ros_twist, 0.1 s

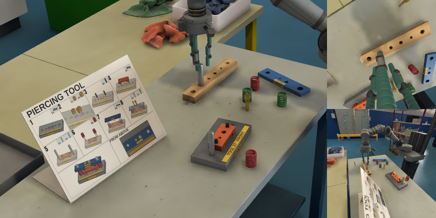R 670 78 122, 0 -1 -100, 27 -96 1, 42. Base. Camera -315 1513 1081, 53 -65 -55, -80 -59 -8

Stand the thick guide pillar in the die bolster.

twist: {linear: {x: 0.001, y: 0.002, z: -0.063}, angular: {x: 0.00, y: 0.00, z: 0.00}}
gripper: {position: 0.042}
cmd_vel: {linear: {x: 0.000, y: 0.000}, angular: {z: 0.00}}
